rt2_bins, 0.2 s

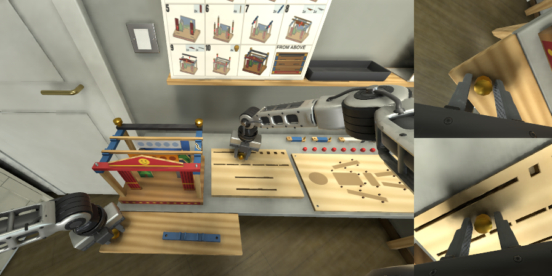R 511 -206 39, 0 0 -100, -38 -93 0, 36. L 275 266 19, -1 0 -100, 62 -79 0, 36. Base. Head -7 47. Camera 119 -10 593, 68 -8 -73, -12 -99 0

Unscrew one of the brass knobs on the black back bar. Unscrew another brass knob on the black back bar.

0 128 130 150 128 128 122 172 129 128 151 128 128 123 172 128 128 128 128 128
